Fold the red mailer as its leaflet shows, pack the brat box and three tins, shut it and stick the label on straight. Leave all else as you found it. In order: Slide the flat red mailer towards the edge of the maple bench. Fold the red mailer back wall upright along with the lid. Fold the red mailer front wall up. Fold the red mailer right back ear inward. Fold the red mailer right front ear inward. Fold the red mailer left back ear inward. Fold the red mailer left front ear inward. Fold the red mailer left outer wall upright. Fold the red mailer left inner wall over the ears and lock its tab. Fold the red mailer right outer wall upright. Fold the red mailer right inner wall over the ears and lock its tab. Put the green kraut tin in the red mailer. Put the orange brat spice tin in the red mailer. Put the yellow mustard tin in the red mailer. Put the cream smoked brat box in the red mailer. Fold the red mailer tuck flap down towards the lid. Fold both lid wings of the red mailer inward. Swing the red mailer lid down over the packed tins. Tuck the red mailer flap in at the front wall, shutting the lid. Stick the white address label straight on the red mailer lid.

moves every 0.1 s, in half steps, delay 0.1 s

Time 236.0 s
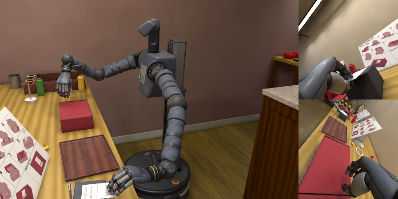C523 R380642610500600500500500400025t515527625i521567625m504567625r487567621l473570609e413633692 L472658425422552464541585534005t515464624i521446626m504442625r488443622l473447609e537614513

Lt501484495i500506497m500504499
Lt502484494i499508497m500505498
Lt501486495m501506497r500504499
Li499508497m501507497
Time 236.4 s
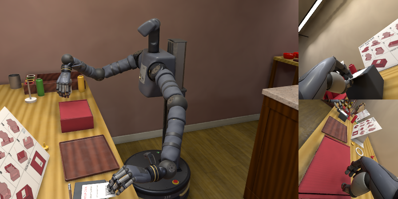C523 R380642610500600500500500400025t515527625i521567625m504567625r487567621l473570609e413633692 L473657425422551464541585533000t515460623i521447625m504442626r487443622l473447609e537614513

Ll500501500
hold
L499500499r501505498
L493484498
